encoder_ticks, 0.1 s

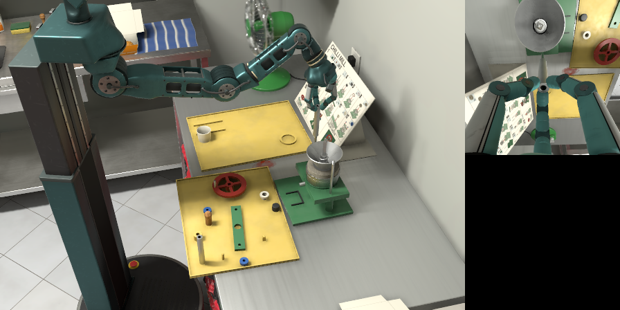R joints -18 70 56 -20 -91 -156, 685 159 333, 0 -1 -100, -98 22 0, 11, tips 0 -13 152, 13 7 152, -12 7 152. Torso joints 733. Base. Camera 651 -1309 1356, -13 75 -64, 99 13 -4
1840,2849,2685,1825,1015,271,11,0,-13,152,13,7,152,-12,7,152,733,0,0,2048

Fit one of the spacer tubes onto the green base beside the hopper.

1841,2805,2698,1825,1045,282,0,1,1,145,-7,-4,139,8,-1,140,733,0,0,2048
